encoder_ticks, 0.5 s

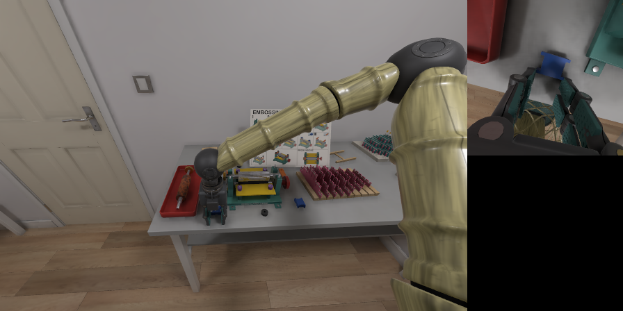R joints 127 22 63 129 112 61 93, 485 46 26, 0 0 -100, 2 -100 0, 39. Torso joints 462. Base. Camera 139 -4 510, 83 -3 -55, -4 -100 0
3494,2293,2765,3516,3322,2747,3102,39,462,0,0,2048

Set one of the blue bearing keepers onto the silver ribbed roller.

3505,2339,2848,3493,3382,2841,2837,36,462,0,0,2048
